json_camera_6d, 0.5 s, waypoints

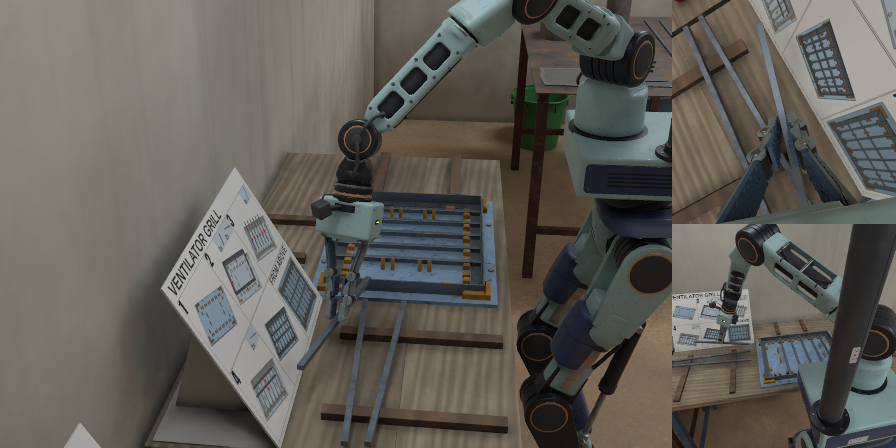R 3 139 1470, -13 98 11, -92 -16 35, 9. Base. Camera 860, -2 -90 -45
{"arm": {"position": [0.003, 0.139, 1.470], "rotation": [-0.366, 0.058, -0.929, -0.921, -0.163, 0.353], "gripper": 0.009}, "base": [0.000, 0.000, 0.000]}

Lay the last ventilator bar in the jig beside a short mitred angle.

{"arm": {"position": [0.069, 0.096, 1.551], "rotation": [-0.792, -0.067, -0.607, -0.548, -0.362, 0.754], "gripper": 0.000}, "base": [0.000, 0.000, 0.000]}
